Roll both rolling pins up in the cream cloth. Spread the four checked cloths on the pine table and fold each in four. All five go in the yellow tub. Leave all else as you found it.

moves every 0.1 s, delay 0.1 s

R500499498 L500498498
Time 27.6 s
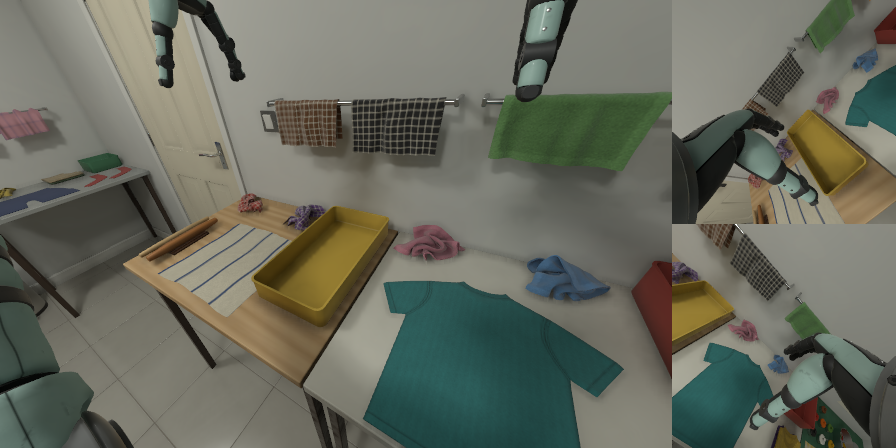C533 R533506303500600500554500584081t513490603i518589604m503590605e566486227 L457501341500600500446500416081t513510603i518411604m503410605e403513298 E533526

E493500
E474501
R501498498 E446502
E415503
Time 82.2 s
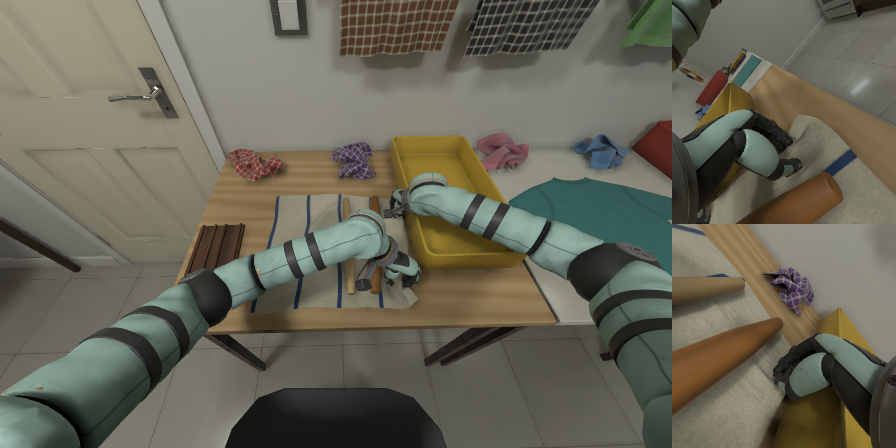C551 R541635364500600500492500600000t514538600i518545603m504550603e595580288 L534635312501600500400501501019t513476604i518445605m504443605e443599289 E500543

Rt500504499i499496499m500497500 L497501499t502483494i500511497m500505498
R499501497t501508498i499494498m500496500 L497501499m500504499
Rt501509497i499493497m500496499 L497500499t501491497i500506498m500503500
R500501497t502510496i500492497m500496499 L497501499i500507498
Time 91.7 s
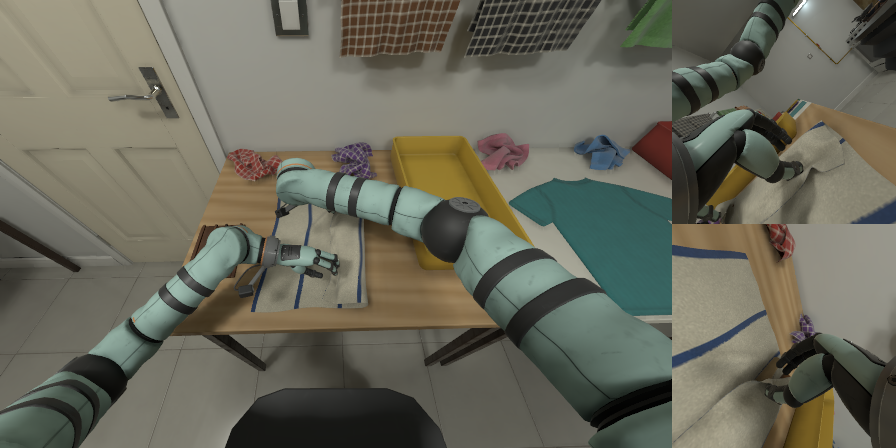C551 R496622362547588500493504600027t513520604i518559605m503559605e541571301 L492624313557582500418557500028t512481604i518441606m503440605e404612260 E500543

R506488495500497502500t500498500i500502500m500502500 L494492500500500503500t500502500i500498500m500498500
R508488494499496503500 L494491500500500504500
R510487492498495504500t500498500i500502500m500502500 L493492500500500505500t500502500i500498500m500498500
R512487491498493504500i500501500 L494492500500500506500m500499500
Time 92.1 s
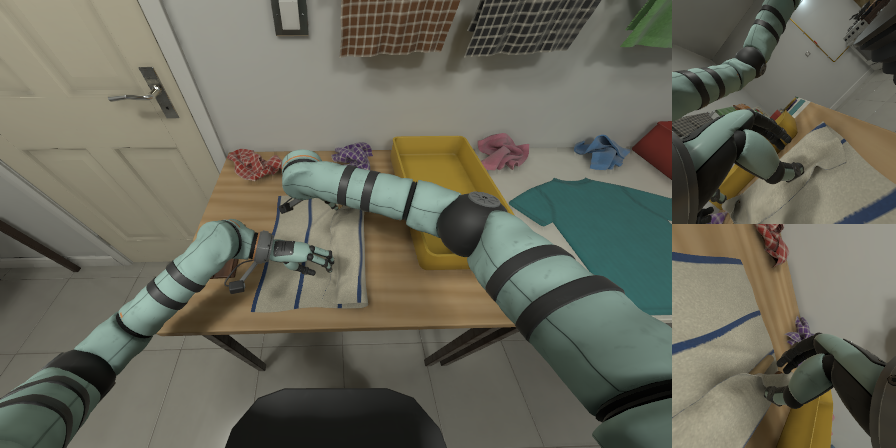C551 R498617361544590501488505599031t513518604i518561605m503561605e548570303 L489621313554584500416554500031t512482604i518439606m503438605e400609261 E500543

R514487491498493505500t500498500i500502500m500502500 L494492500500500507500t500502500m500498500
R515487490498492506500i500501500 L494492500500500507500i500499500m500499500
R517487489497491506500t500498500i500502500m500502500 L494493500500500508500t500502500i500498500m500498500
R519486488497490507500i500501500 L494493500500500509500
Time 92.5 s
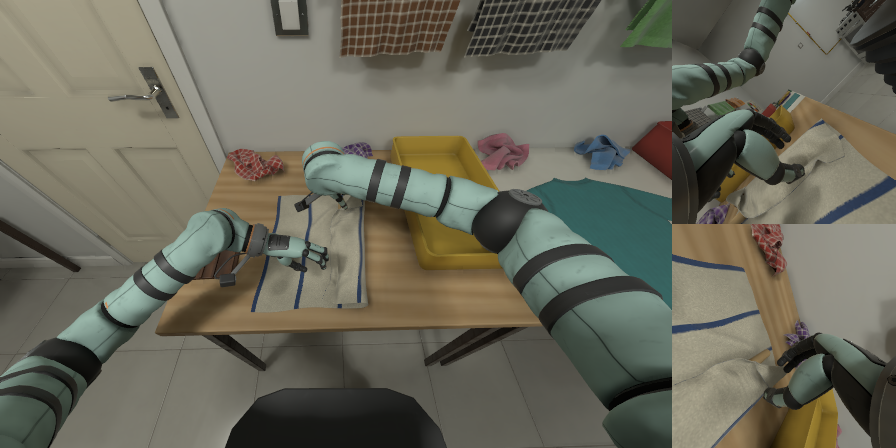C551 R503612357536593503476506597034t512516604i518563605m503563605e562569303 L486618314545589500411545500035t512484604i518437606m503437605e396604265 E500543

R521487487497490507500t500498500i500502500m500502500 L494493500500501510500t501502500i500498500m500498500
R523487486497489507500m500501500 L494493500500501511500
R525486485496488508500t500497500i500502500m500502500 L494493501500500511500t500502500i500498500m500498500
R526486485496487509500m500501500 L494494501500500511500m500499500
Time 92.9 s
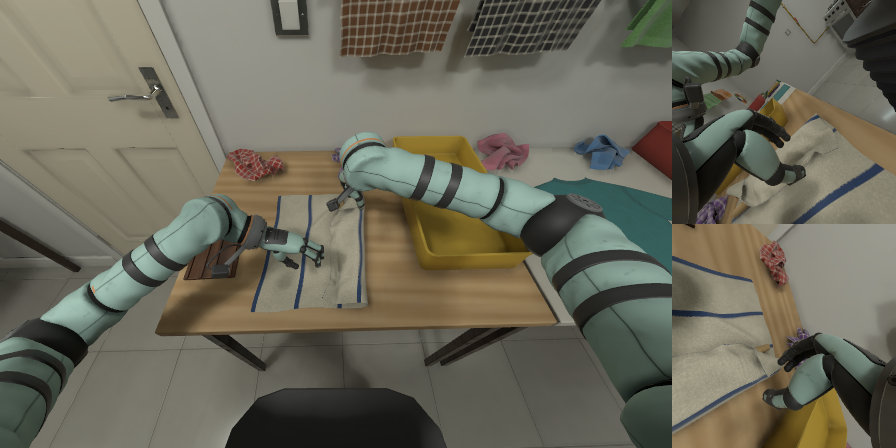C551 R512607352525597505460506591038t512514604i518565605m503565605e579569300 L482616314531595500405531500038t513486604i518435606m503435605e393597270 E500543

R528486484496486510500i500502500m500502500 L493494501500500512500t500502500i500498500m500498500
R530486483496486510500 L493494500500500513500m500499500
R531487484496486510500t501499500 L494495501500500513500t500502500m500499500
R526489486496488509500 L495496501500500511500
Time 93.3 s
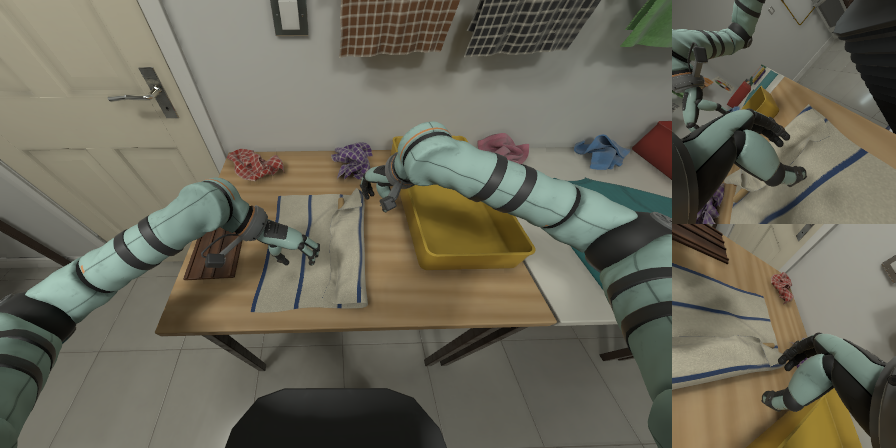C551 R522602346512599504443504582042t512512604i518567605m503567605e598568291 L478614315515599500401515500042t513487604i518433606m503433605e391589277 E500543

R519492490497491507500 L496496500500500508500
R510495495498495503500 L498497499500500504500
hold
hold
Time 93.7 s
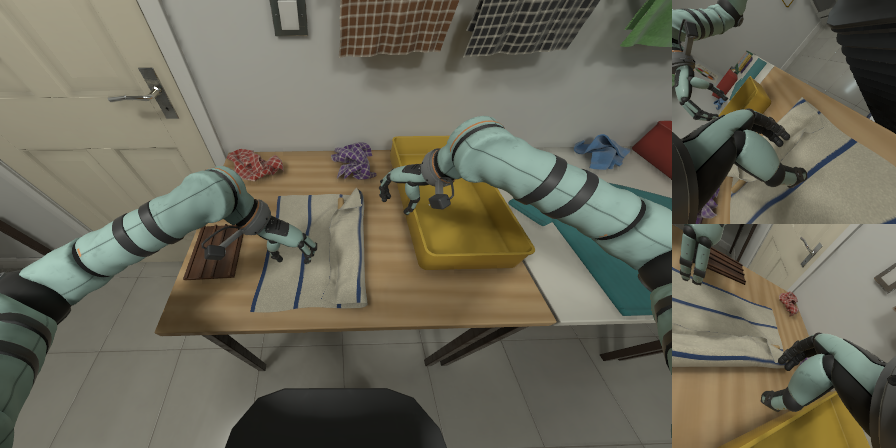C551 R531598340500600501430500572043t513512604i518567605m503567605e607568283 L476613316501600500400501500043t512489604i518433606m503433605e391583281 E500543

hold
L500499499
hold
R500502504500501500500t500501500i500499500m500499500
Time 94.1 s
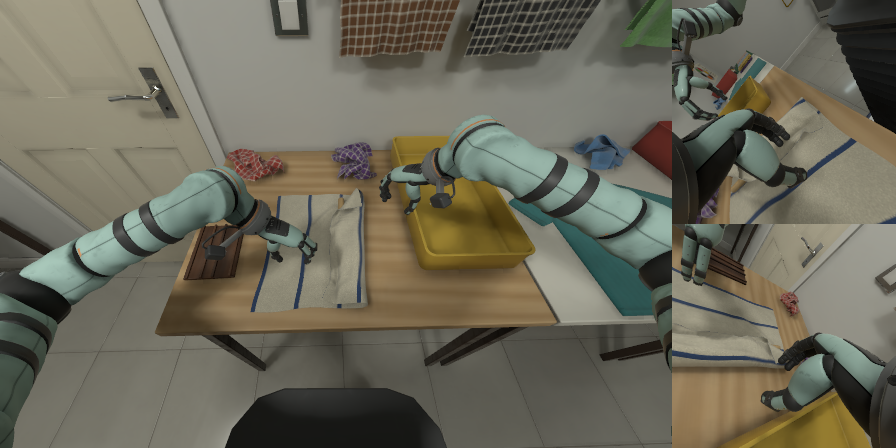C551 R531598340500600500430500571043t513512604i518567605m503567605e607568283 L476613316501600500400501500044t512489604i518433606m503433605e392583281 E500543

R498509514500503500500t500506500i500496500m500498500
R496517523500505500500t500502500i500498500
R495523531501507500500t500507500i500493500m500493500
R494526533501508500500t500510500i500489500m500488500
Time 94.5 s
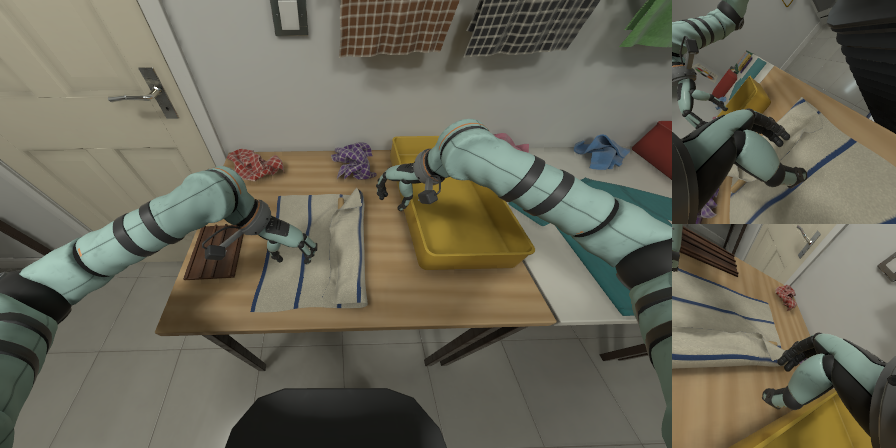C551 R530604348500600499434501575038t513515604i518565605m503566605e604570286 L476613316501600500400501500044t512489604i518433606m503433605e392583281 E500543

R494525530501507500500t500510500i500488500m500488500
R494524525501506500500t500510500i500488500m500488500
R495523520501505500500t500508500i500494500m500494500
R495521515t500502501i500495500m500495500
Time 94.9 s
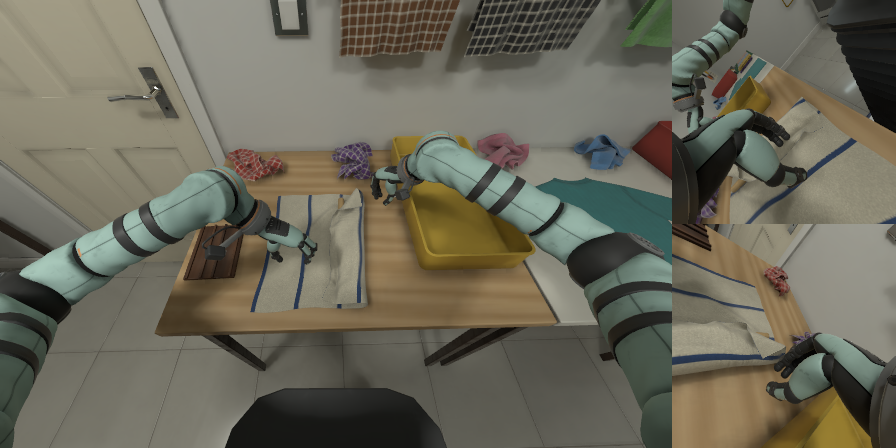C551 R528616361500600499442501581013t513526604i518551606m503552606e594577290 L476613315501600500400501500044t512489604i518433606m503433605e392583281 E500543

R494519511t500502501
R494518507t500501499i500497499m500498499
R494517505t500508497i499494498m500497498
R495514503t500502500i499500500m500499500
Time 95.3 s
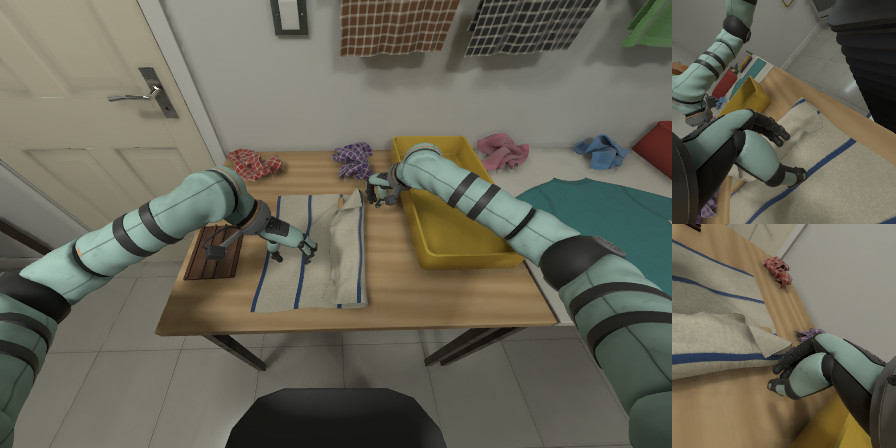C551 R525625366500600500443500582006t513529604i518547605m503548605e588581292 L476613316501600500400501500044t512489604i518433606m503433605e392583281 E500543

R496509501i500502501m500500501
R498505500m500501501
R499501499
hold
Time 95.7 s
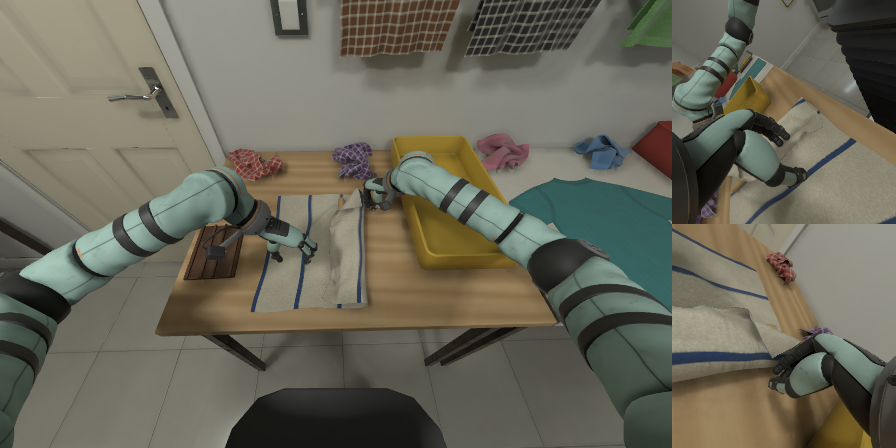C551 R524629367500600500443500582005t513530605i517548605m503548605e585583292 L476613315501600500400501500044t512489604i518433606m503433605e392583281 E500543

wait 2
R497498500
R494498501
R491497501
R489496502
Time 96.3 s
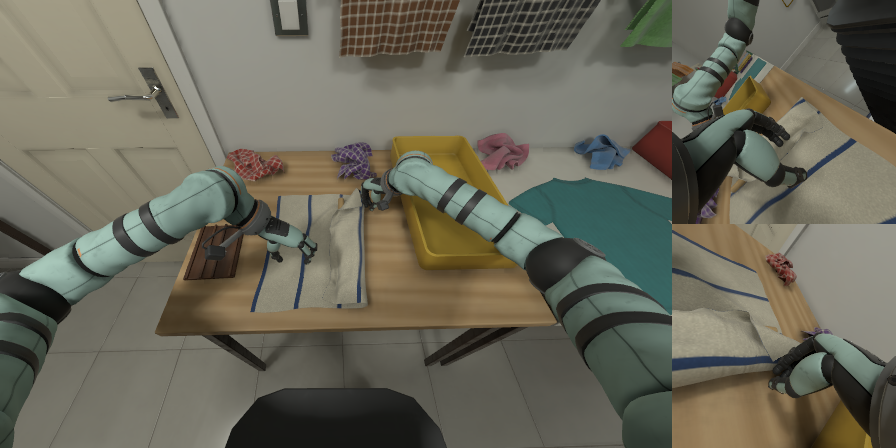C551 R522629368500600500443500582005t513530605i518548606m503548605e583583292 L476613316501600500400501500044t512489604i518433606m503433605e392583281 E500543

R489496503
R488496503
R489495503
R489495503
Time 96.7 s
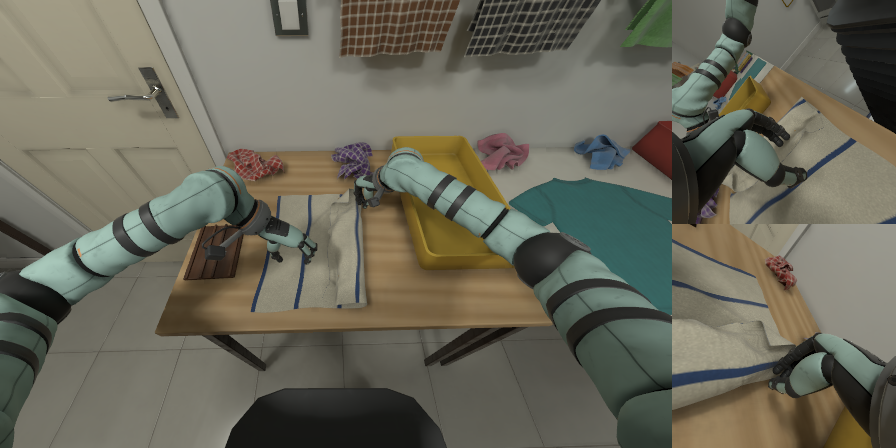C551 R517628369500600500443500582005t513530605i518548606m503548605e579583295 L476613316501600500400501500044t512489604i518433606m503433605e392583281 E500543

R490497504
R489497505
R489498505
R489498505
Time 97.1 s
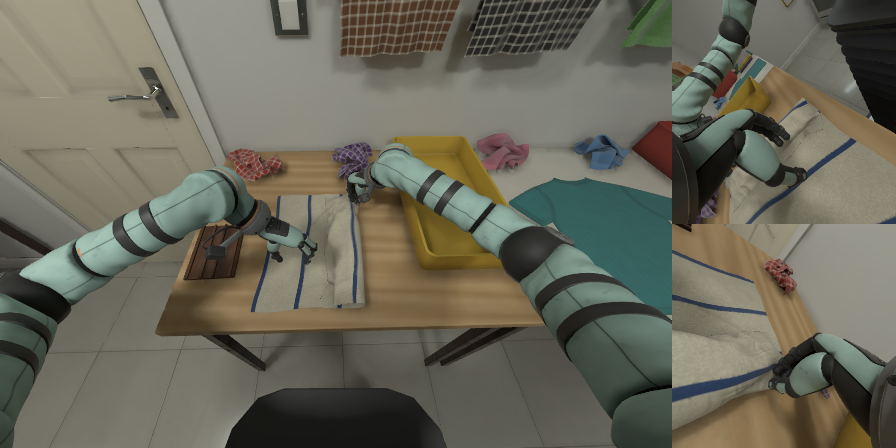C551 R512627372500600500443500582005t513530605i518548606m503548605e574581297 L476613316501600500400501500044t512489604i518433606m503433605e392583281 E500543

R490499505
R490500505i500501500
R490500506i500502500
R490500506
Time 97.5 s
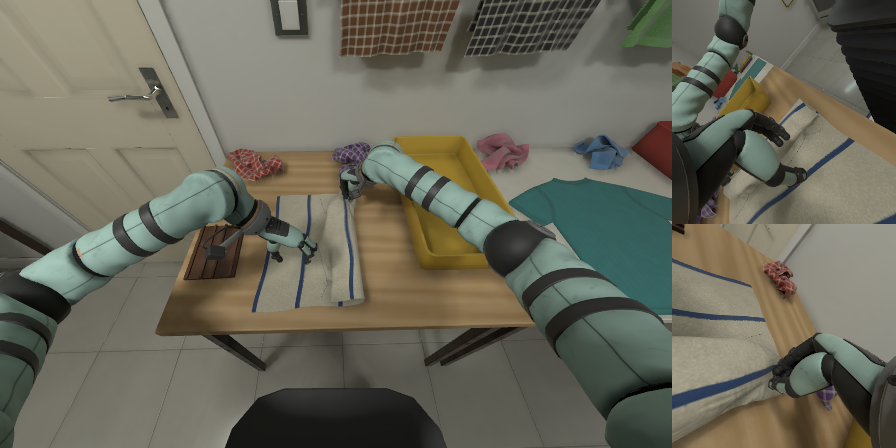C551 R507627375500600500443500582004t513530605i517546605m503548605e567580299 L476613316501600500400501500044t512489604i518433606m503433605e392583281 E500543

R489501505i500504501
R490502505i501506502
R490503505
R489504505i501508503
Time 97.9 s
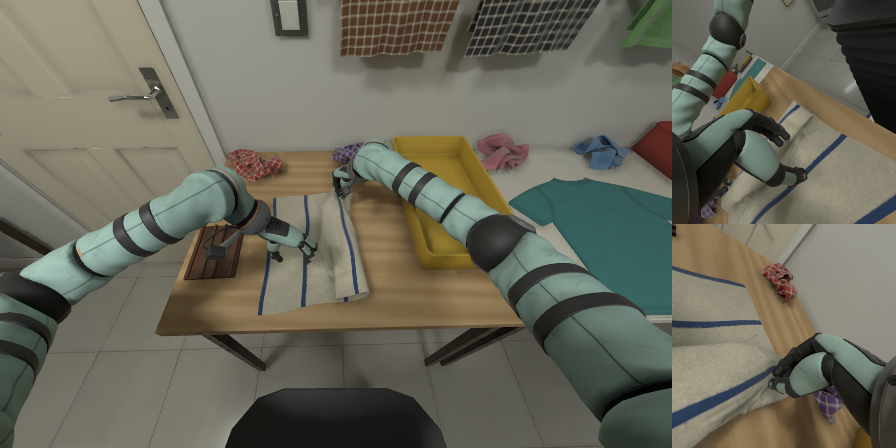C551 R503627378500600500443500582003t513530605i517544603m503548605e560579300 L476613316501600500400501500044t512489604i518433606m503433605e392583281 E500543

R489507505i501510503m500501500
R489509505i501511504
R489511504i501514505
R489513503i501516506m500503502
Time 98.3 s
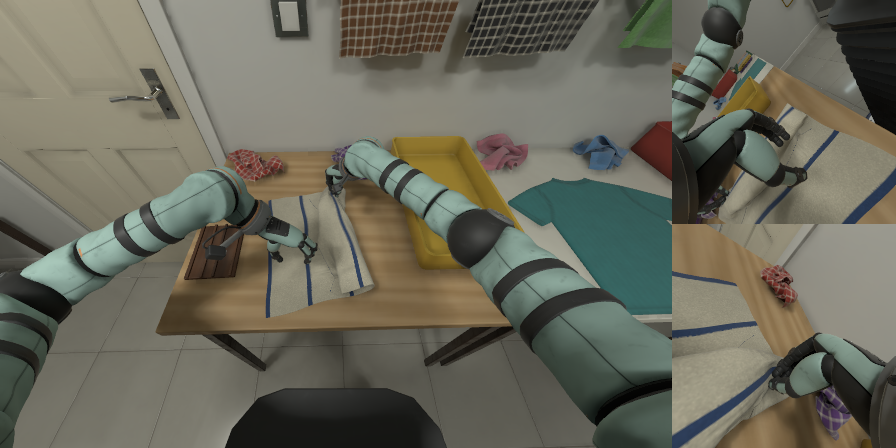C551 R497628381499600500443499582001t512530605i517541602m503546604e551576302 L476613316501600500400501500044t512489604i518433606m503433605e392584282 E500543

R491512501t501501499i501519506m500504502
R493511500t502502499i501522506m500506503
R494508499t503502499i501524506
R495503498t504503499i502526506m500507504
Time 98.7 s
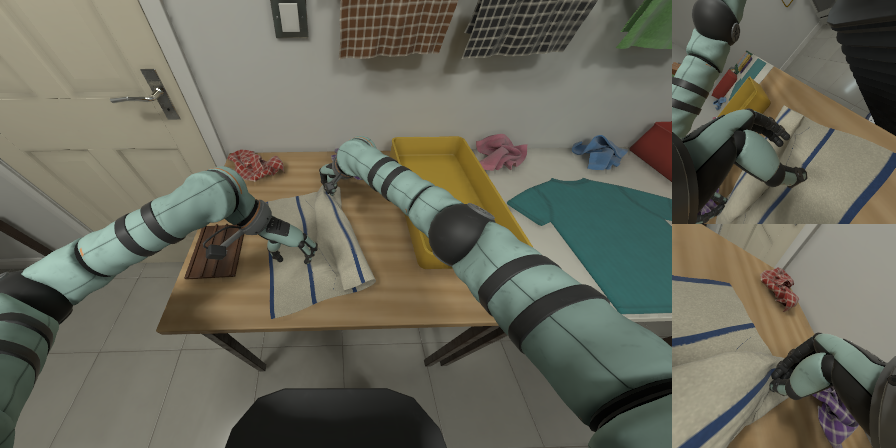C551 R494628383499600501443499582000t510529605i517538602m503545603e543574303 L476613317501600500400501500044t512489604i518433606m503433605e392584283 E500543

R497497498i502526506
R498491497t501501500i502524504
R499489496t499499501m500499500
R500488496i500505500m500497499
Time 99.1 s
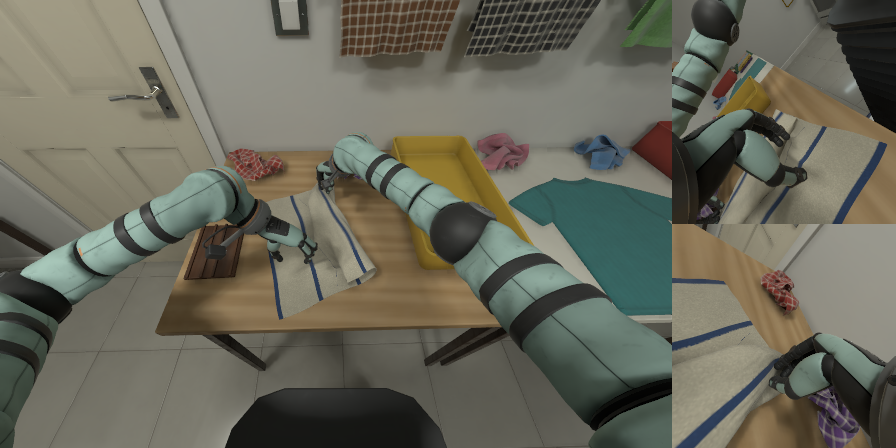C551 R492626381500600500443500582012t514532604i519561608m503551607e545573301 L476613316501600500400501500044t512489604i518433606m503433605e392583281 E500543

R501491495i499490499m500497498
R501495496i499483498
Ri499484498
hold
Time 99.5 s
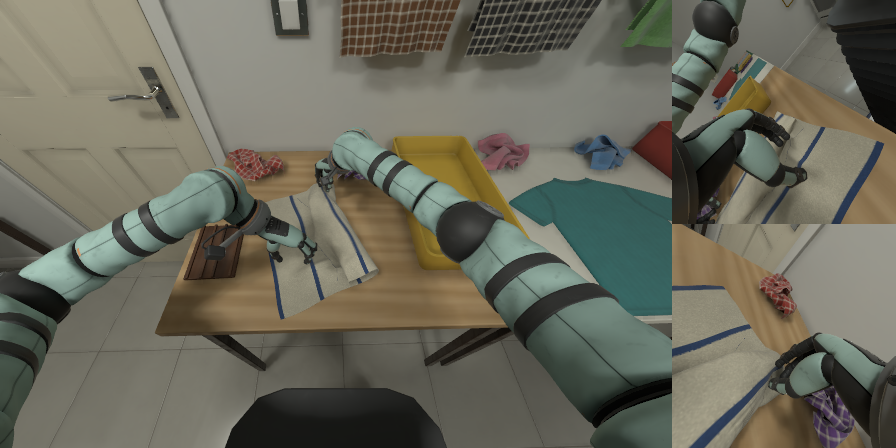C551 R492623381500600500443500582010t513530605i518558607m503548605e547573302 L476613315501600500400501500044t512489604i518433606m503433605e392583281 E500543

Ri500496499
hold
R502497497t500498499i500502499m500503500 L500498498
R502489495t500497500i500503500 L496497496e498502497
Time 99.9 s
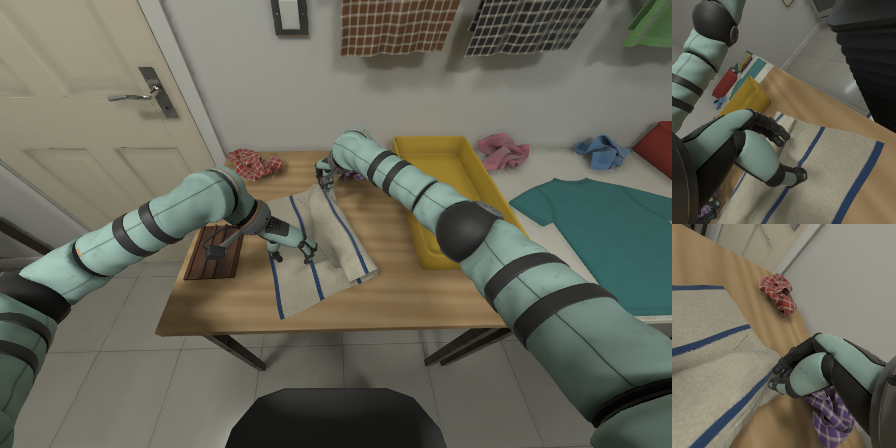C551 R492623381500600500443500582005t513530605i518548606m503548605e547573301 L476613315501600500400501500044t512489604i518433606m503433605e392583281 E500543

R503479491 L491496494e494501494
R505469486t500493500i500506500m500506500e522493504 L487496492
R508463483t500497500i500503500m500503500e525490504 L486495490t500498500i500501500m500501500
R510461481500498500500t500493500i500507500m500507500e525490503 L488495490500499501500t500499500
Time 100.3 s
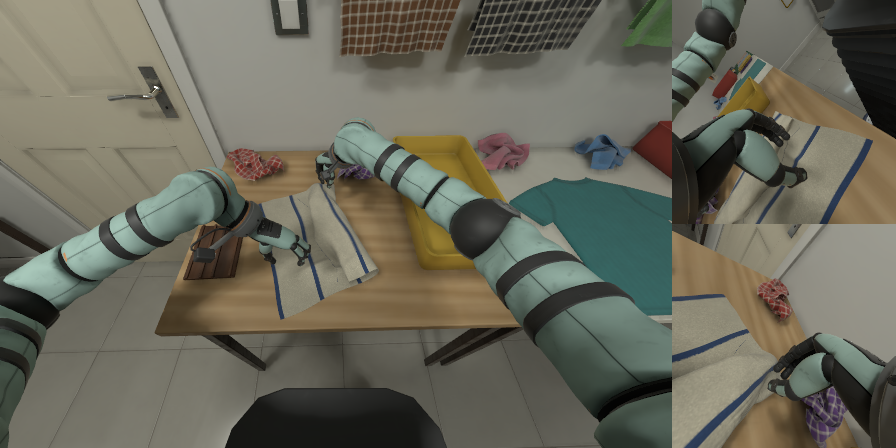C551 R493615377500600500443500582012t513527605i518552605m503552605e555572302 L472612313501600500400501500044t512489604i518433606m503433605e389583277 E500543

R512463480499495500500t500498500i500502500m500502500 L491496491500498501500t500497500i500503500m500503500
R514464478499492500500t500493500i500507500m500507500 L493497492500496500500t500495500i500503500m500502500
R515466478499491500500t500498500i500502500m500502500 L494498492500495500500t500498500m500502500
R514472481499491500500t500494500i500506500m500506500 L497498493500496500500t500497500i500503500m500502500
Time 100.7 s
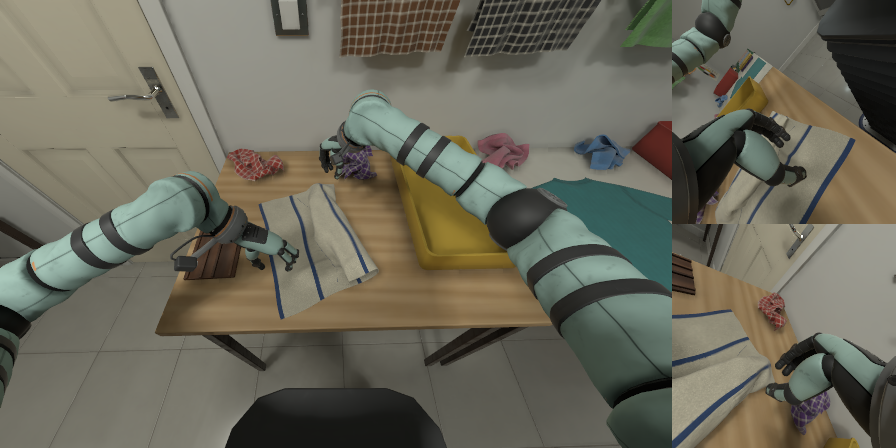C551 R497599369500600501437500578023t512522604i518557605m503558605e567568303 L467611310500600500400500497039t513486604i518435606m503435605e384581273 E500543

R510480485499493500500 L499498495499497500500t501492499i500507499m500504499
R506489492499496500500t500496500 Lt500499500i500501500m500501500
Lt500501500
Li500497500
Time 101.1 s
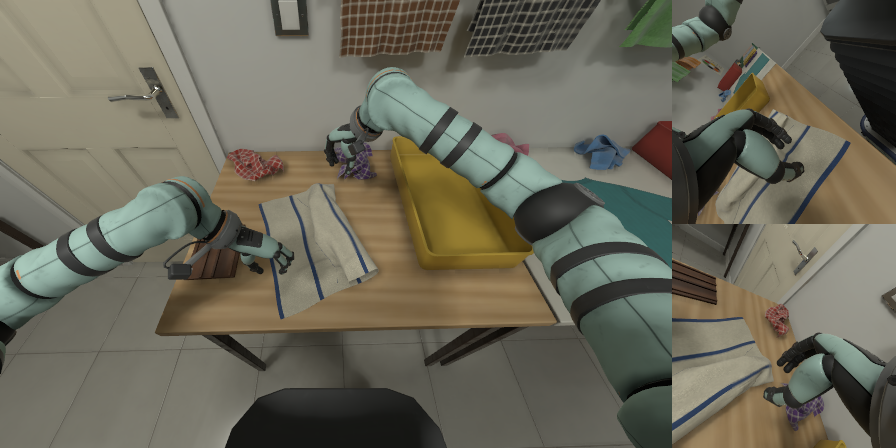C551 R501590363500600500430500571034t512517604i518563605m503563605e574565302 L466610308501600499400500492029t513481604i518440605m503438605e382580272 E500543

Li500498500
B501501500
B507507500
B516518500
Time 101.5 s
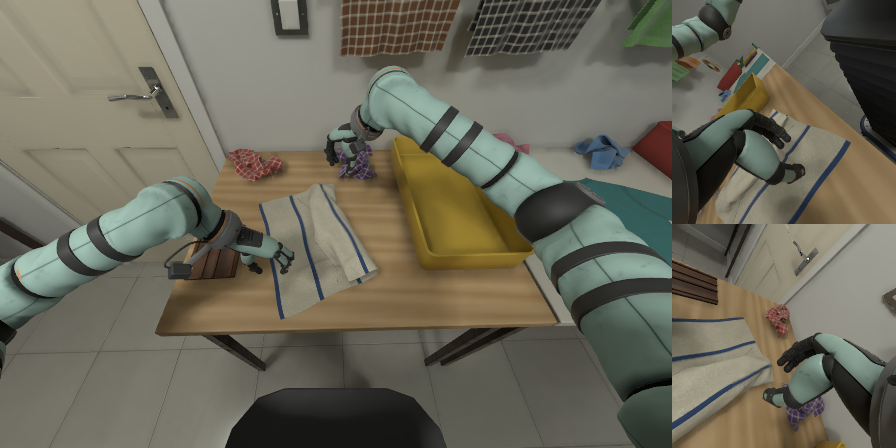C551 R502590363500600500430500571035t512516604i518563605m503563605e573565302 L466610308501600499400500492034t513484604i518437605m503437605e382580272 E500543

R497501502500500500500 L497501502500500500500 B524528499
B527531499
B524526500
B514516500
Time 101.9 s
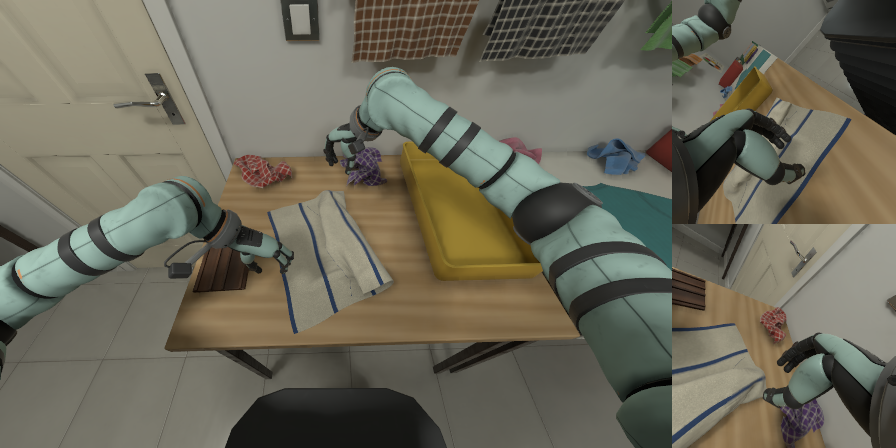C551 R501591364500600500430500571035t512516604i518563605m503563605e573565303 L466611309500600499400500492035t513484604i518437605m503437605e382581272 E500543

hold
hold
hold
hold
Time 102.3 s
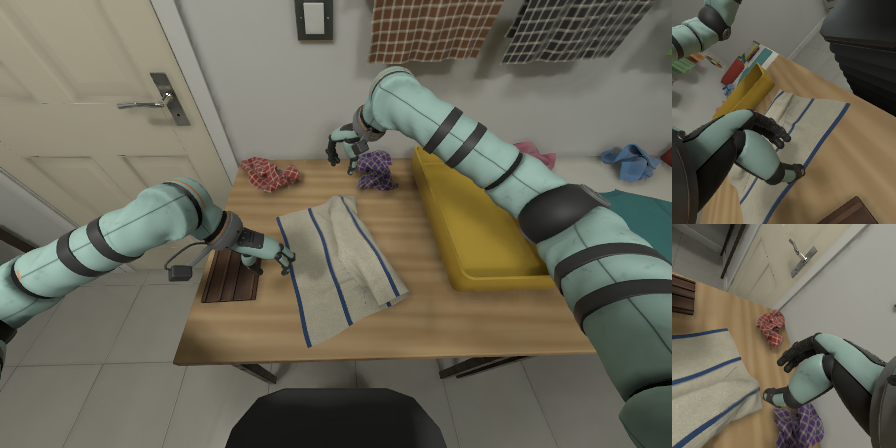C551 R502590362500600500430500571035t512516604i518563605m503563605e575565301 L467610307500600500400500492035t513484604i518437605m503437605e382580271 E500543

hold
hold
hold
hold
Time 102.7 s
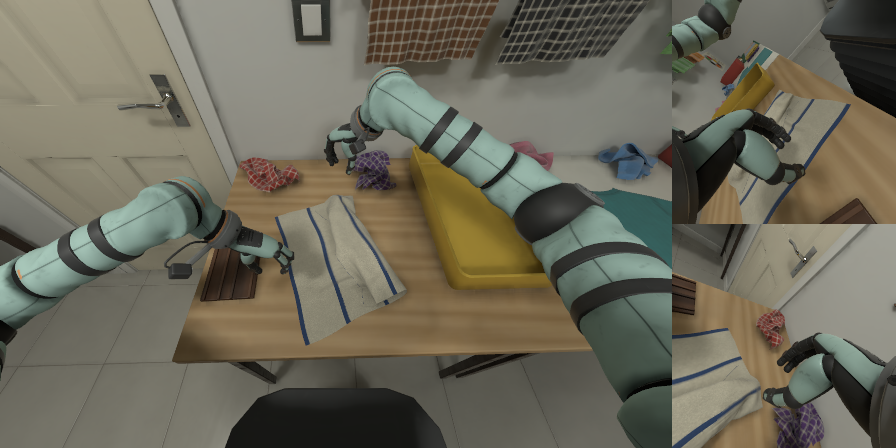C551 R502591363500600500430500571035t512516604i518563605m503563605e574565302 L466611308500600499400500492035t513484604i518437605m503437605e382580271 E500543

hold
hold
R487505498 L507499494
R473511497500499500500m500499500 L515500486500501500500
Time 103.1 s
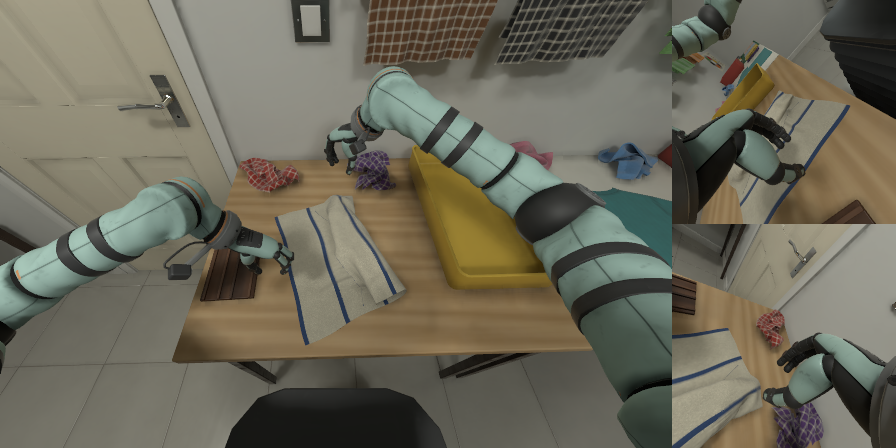C551 R501590363500600500430500571035t512516604i518563605m503563605e573565303 L466610308500600500400500492035t513484604i518437605m503437605e382580272 E500543

R463516495 L522502480500502500500
R457519493500499500500 L526503477500502500500i500501500
R456521492 L526504476
R459521493501499501500 L525505478500502500500
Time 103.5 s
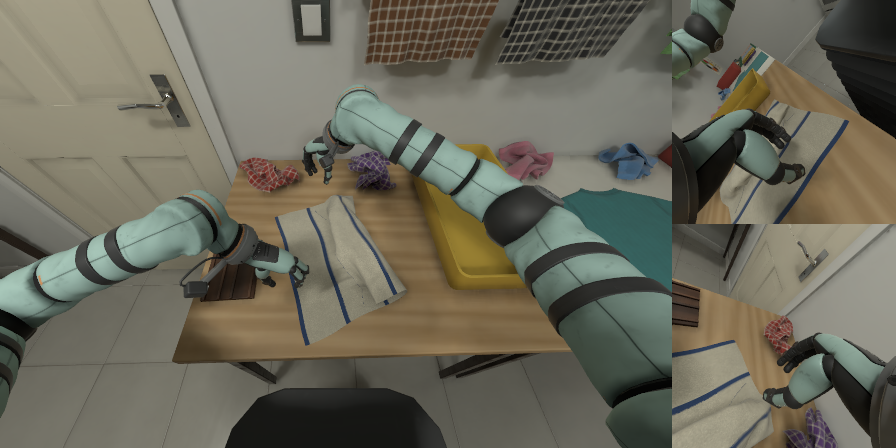C551 R486598361500600499429501570035t512515604i518563605m503563605e562568303 L475612300500600500400500494035t513484604i518437605m503437605e386583274 E500543

R464522494 L522506480
R470522495501499500500t500501500i500499500 L519508483500501500500m500501500
R476522496501499500500 L516509487
R482521496 L512509490500501500500e510515497
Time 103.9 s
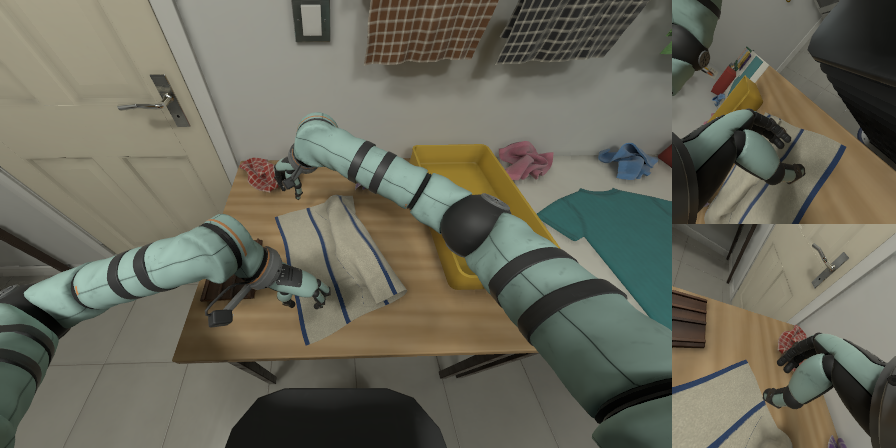C551 R470608360501600500428501569035t512516604i518563605m503563605e547571302 L484615292500600500400500496034t513484604i518438605m503437605e393588278 E500543

R490521497 L507510493e506514494
R496522498 L503512496
R499523498 L502515498
R501524499 L501518499
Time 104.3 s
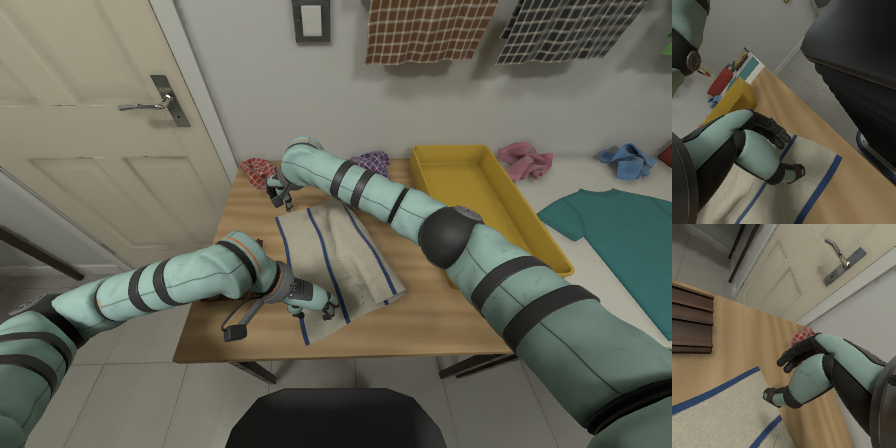C551 R464619359500600500428500569033t512516604i518562605m503563605e541575300 L487621289500600500400500497034t513484604i518438605m503438605e396594276 E500543

R502523499 L501520499
R502520499 L501519499
R501516498 L500515499
R501511498 L500512499
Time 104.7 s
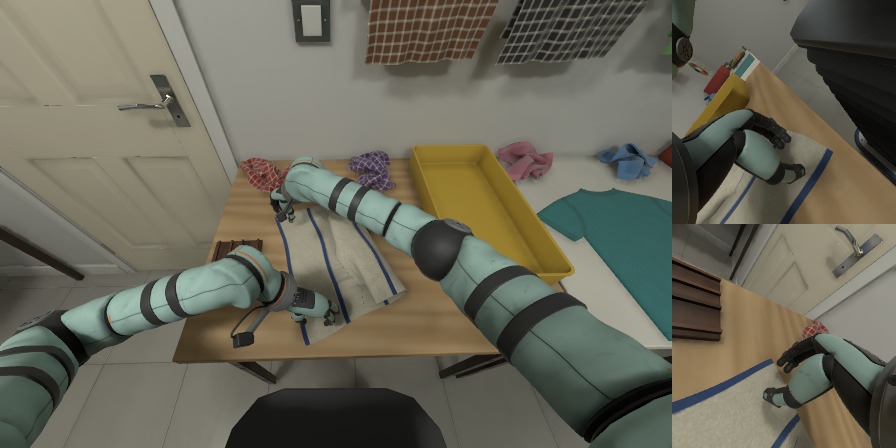C551 R464629359500600500428500569033t512516604i518562605m503563605e538579297 L488629289500600500400500497034t513484604i518438605m503438605e396599271 E500543

R501508499 L501508499
R501505499 L501505499
R501502499 L501502500
hold
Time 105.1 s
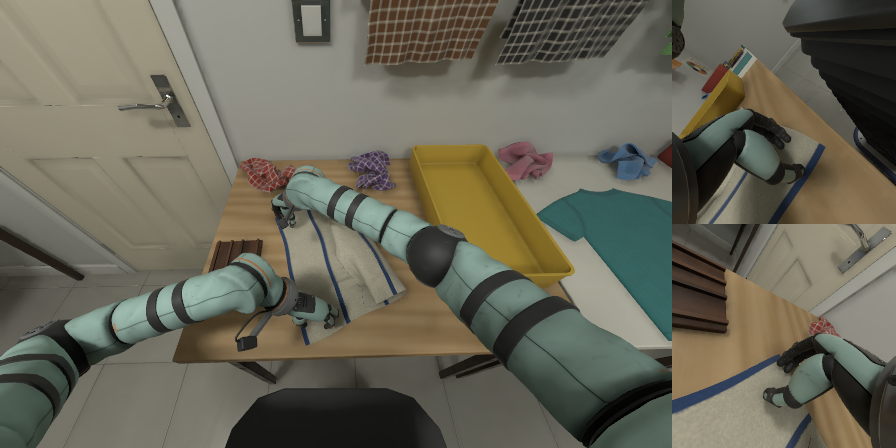C551 R464634359500600500428500569033t512516604i518562605m503563605e537581296 L487634289500600500400500497034t513484604i518438605m503438605e396601269 E500543

L501500499
hold
Rt501500500
Lt500499500i500499500m500499500
Ri499501500
R501500498
Rt500502500i500498500m500498500 Lt500497500i500501500m500502500
R502500498t500505500i500497500m500499500 L501501500t500493499i500504499
Rt501513498i500492499m500497500 L502501500t501486497i500509498m500505499
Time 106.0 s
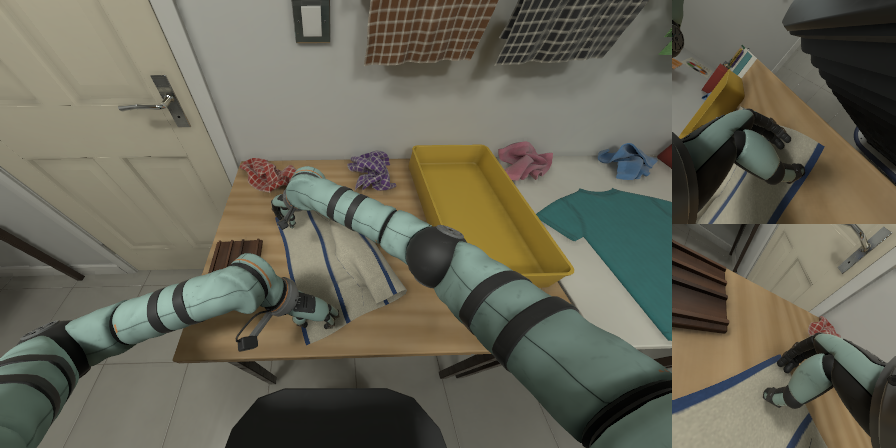C551 R464635359500600500428500569033t513516604i517562605m503562605e537581297 L488635289500600500400500497033t513484604i518438605m503438605e396601269 E500543

R503500498t502520495i500487497m500494499 Lt502480495i499513497m500507498
R503501498t502520494i500487497m500493498 L502500499t502483495i499511497
Rt501514495i500490497m500493498 Lt501488496i500508498m500506499
R502499498i500494499m500495500 L502500499t500494498i500505499
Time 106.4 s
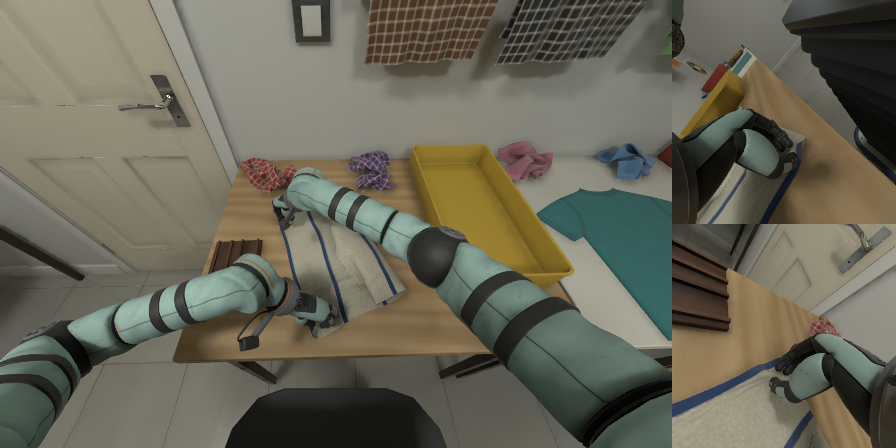C551 R464635359500600500428500569007t514533601i518550603m503556604e538581296 L488635289500600500400500497006t514466601i517450602m503444603e397602269 E500543

R502499497t500504499i500495499m500496500 L502500499i500504500m500504500
R503499497t500505499m500497500 L502500499t500496499i500505499m500503500
R503500498t500506499i499494499m500496500 L502501499t500494499i500506499m500504500
Rt501507498i499494498 Lt500493498i500506498
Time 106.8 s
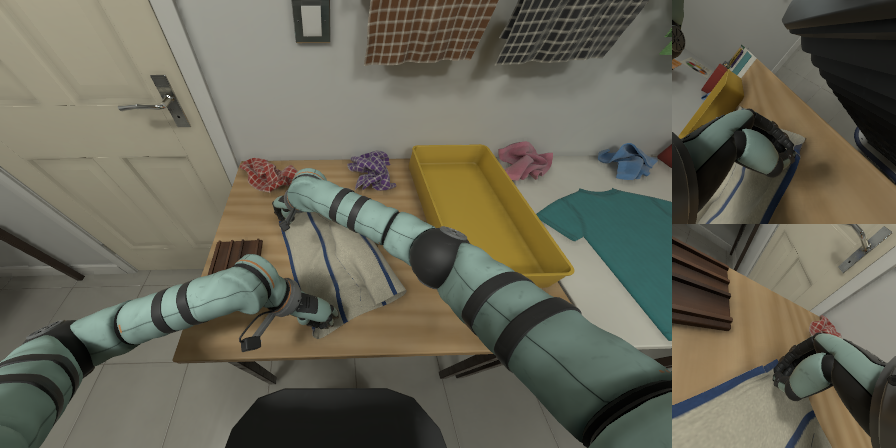C551 R464635358500600500428500569000t514538600i518547603m503551603e538582297 L489635289500600500400500497000t514463600i517453603m503449603e397602269 E500543

R502501498i499493498m500496500 L502501500i500507499m501504500
R503501498t501507497i500493497m500496499 Lt501491497i499508498
L502502500m500504500
R503501498t501508497 L502502500t501489496i499508497m500504499
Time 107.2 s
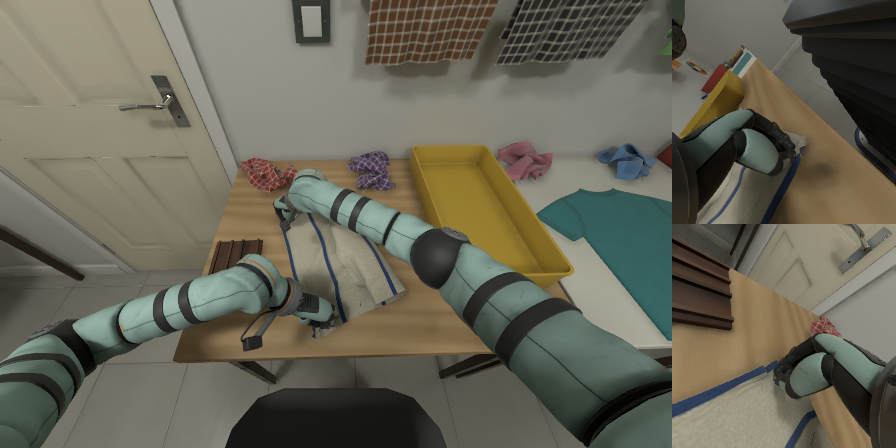C551 R465635358500600500428500569000t513539600i517546603m503548603e539582297 L489635289500600500400500497000t514464601i518454603m504452603e398602270 E500543

Li500509497
Ri499492498 L501501500m500504499
Lt501488495
Rm501497499 Li499509496
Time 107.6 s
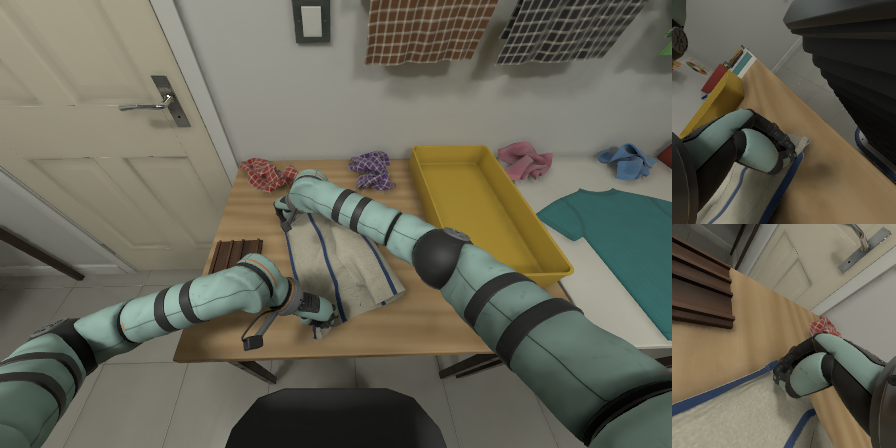C551 R465635358500600500428500569000t513539601i518546603m503548603e540582297 L490635289500600500400500497000t514464602i518454604m504454604e398602270 E500543

Rt502509497i500491497m500497500 Lt501487495
Li499510496
Lm500504499
Rt503510496i499490496m500497499 Lm500503499
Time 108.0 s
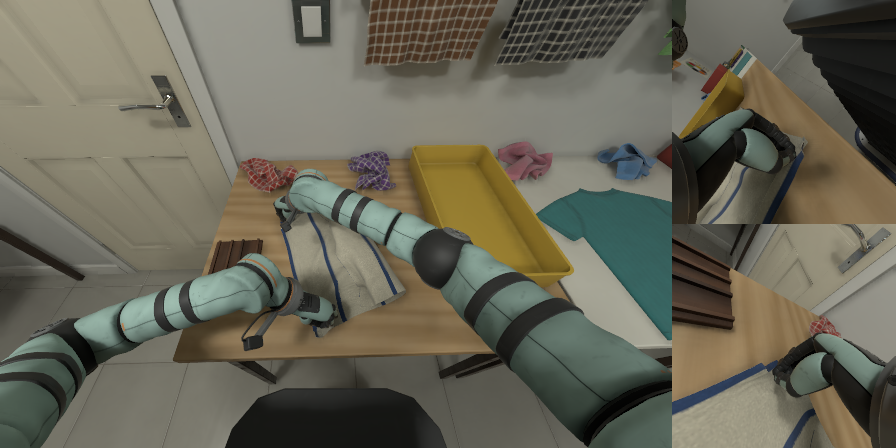C551 R465635358500600501428499569000t512540601i518545604m503545603e540582297 L490635289500600500400500497000t513461601i517456603m503455603e398602270 E500543

Lt502489495
Rm501497499 Li500509496
Rt503510495
hold
Rm500497499
hold
R502499500 L501499499
